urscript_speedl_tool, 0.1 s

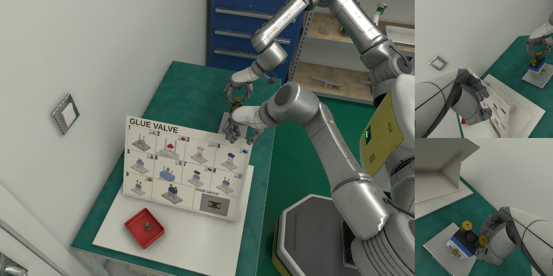R 141 806 885, 1 100 2, -100 1 7, 32, tips 15 27 134, 26 74 135, 7 75 135, -11 43 71. L 117 645 547, 0 100 0, 86 0 -52, 24, tips 15 -30 134, 25 -71 135, 6 -71 135, -11 -72 131. Base. Camera 963, 2 77 64, 100 -2 0

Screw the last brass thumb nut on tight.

speedl(in_tool([0.000, 0.000, 0.000, -0.03, 0.00, -0.88]), a=5) # right
rq_move(176) # right
set_thumb([0.000, 0.000, 0.000]) # right
set_index([0.000, 0.000, 0.000]) # right
set_middle([0.000, 0.000, 0.000]) # right
set_ring([0.000, 0.000, 0.000]) # right
speedl(in_tool([0.000, 0.000, 0.000, 0.00, 0.00, 0.00]), a=5) # left
rq_move(196) # left
set_thumb([0.000, 0.000, 0.000]) # left
set_index([0.000, 0.000, 0.000]) # left
set_middle([0.000, 0.000, 0.000]) # left
set_ring([0.000, 0.000, 0.000]) # left
set_base([0.000, 0.000, 0.00])
